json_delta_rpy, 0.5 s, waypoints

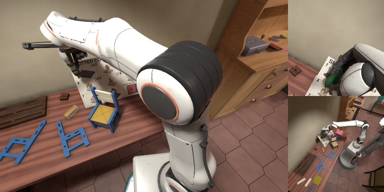R 584 452 300, 4 14 -99, 97 23 7, 22, tips 21 44 177, 34 88 178, 9 87 178, -14 61 79, -31 59 72. Base. Camera 17 150 726, 63 -7 -78, -10 -99 0

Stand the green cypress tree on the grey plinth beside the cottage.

{"arm": {"position": {"x": 16.8, "y": -193.3, "z": 39.1}, "rotation": {"roll": -1.8, "pitch": 1.9, "yaw": 1.6}, "grip": 0.05, "thumb": {"thumb_x": 2.0, "thumb_y": 11.0, "thumb_z": -3.0}, "index": {"index_x": -1.2, "index_y": -6.4, "index_z": -1.9}, "middle": {"middle_x": -0.2, "middle_y": -4.2, "middle_z": -1.7}, "ring": {"ring_x": -0.2, "ring_y": 0.4, "ring_z": -0.3}, "little": {"little_x": 0.7, "little_y": -0.3, "little_z": 0.8}}, "base": {"forward": 0.0, "left": 0.1, "turn_left": 0.0}}
